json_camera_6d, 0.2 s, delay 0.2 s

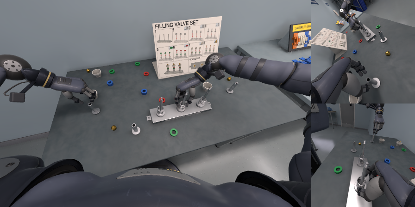R 131 3 523, -3 87 49, -100 -5 3, 16, tips 15 26 124, 15 67 125, 6 45 63, -11 43 56, -22 42 51. L -319 -12 488, 0 55 83, -96 24 -16, 28, tips 15 -25 125, 24 -68 125, 6 -69 125, -10 -40 66, -22 -39 60. Base. Camera 501, 0 -55 -83
{"right": {"position": [0.131, 0.003, 0.523], "rotation": [-0.051, 0.490, -0.870, -0.998, -0.053, 0.029], "gripper": 0.016, "thumb": [0.015, 0.026, 0.124], "index": [0.015, 0.067, 0.125], "middle": [0.006, 0.045, 0.063], "ring": [-0.011, 0.043, 0.056], "little": [-0.022, 0.042, 0.051]}, "left": {"position": [-0.319, -0.012, 0.488], "rotation": [0.293, 0.798, -0.527, -0.956, 0.243, -0.164], "gripper": 0.028, "thumb": [0.015, -0.025, 0.125], "index": [0.024, -0.068, 0.125], "middle": [0.006, -0.069, 0.125], "ring": [-0.010, -0.040, 0.066], "little": [-0.022, -0.039, 0.060]}, "base": [0.000, 0.000, 0.000]}

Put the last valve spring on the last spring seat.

{"right": {"position": [0.131, 0.002, 0.522], "rotation": [-0.051, 0.491, -0.869, -0.998, -0.053, 0.029], "gripper": 0.025, "thumb": [0.015, 0.019, 0.124], "index": [0.015, 0.075, 0.125], "middle": [0.006, 0.044, 0.068], "ring": [-0.010, 0.041, 0.060], "little": [-0.021, 0.041, 0.055]}, "left": {"position": [-0.319, -0.012, 0.488], "rotation": [0.293, 0.798, -0.527, -0.956, 0.243, -0.164], "gripper": 0.028, "thumb": [0.015, -0.025, 0.125], "index": [0.024, -0.068, 0.125], "middle": [0.006, -0.069, 0.125], "ring": [-0.010, -0.040, 0.066], "little": [-0.021, -0.039, 0.060]}, "base": [0.000, 0.000, 0.000]}
